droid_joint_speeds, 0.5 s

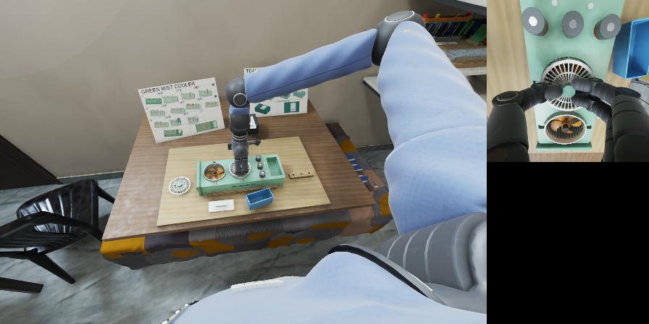R joints 97 39 -114 116 -69 -1 -4, 645 -175 907, -3 2 -100, -98 18 4, 13, tips 0 -20 158, 15 15 160, -15 17 160. Torso joints 768. Base. Head -18 50. Camera 131 -30 1580, 61 -19 -77, -30 -95 0

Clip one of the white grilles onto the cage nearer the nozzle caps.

[-0.04, -0.01, -0.04, -0.04, 0.05, -0.04, -0.03, 1.00, 0.000, 0.000, 0.000, 0.000, -0.002, 0.000, 0.000, 0.000, 0.000, 0.005, 0.000, 0.000, 0.000, 0.00, 0.00]
